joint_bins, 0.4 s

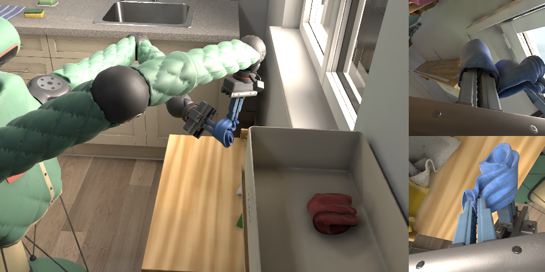R joints 123 -13 -109 68 -47 94 107, 670 343 256, -14 -20 -97, -55 -80 24, 4. L joints 75 87 -78 140 -4 -20 -133, 645 296 214, 84 -54 -3, 40 59 70, 3. Torso joints 463. Camera 897 -750 933, -23 79 -56, 96 29 3

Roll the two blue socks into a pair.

129 131 127 132 129 126 135 0 121 127 130 125 82 134 117 0 128
